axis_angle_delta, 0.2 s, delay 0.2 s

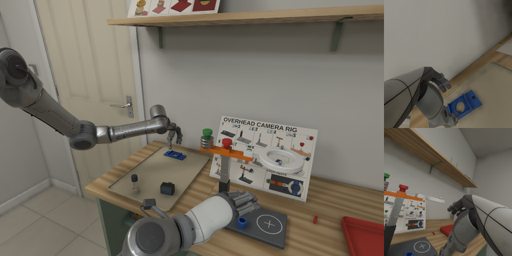R 709 78 224, 46 59 -66, 75 14 64, 104, tips 9 -10 133, 25 112 135, 6 113 135, -11 113 131. L 484 725 79, 0 0 -100, -43 -90 0, 61, tips 12 -12 134, 26 -90 135, 7 -90 136, -11 -43 71. Base. Camera 640 -343 624, -5 92 -38, 100 5 -1

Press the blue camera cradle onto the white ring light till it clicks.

right position: 0.0 0.0 0.0; thumb: 0.0 0.0 0.0; index: 0.0 0.0 0.0; middle: 0.0 0.0 0.0; ring: 0.0 0.0 0.0
left position: 0.0 0.0 -0.4; rotation: 0.91 -0.40 0.11 0.2; gripper: 6.2; thumb: 0.0 -0.1 0.0; index: 0.0 0.0 0.0; middle: 0.0 0.0 0.0; ring: 0.0 0.0 0.0
base: 0.0 0.0 0.0
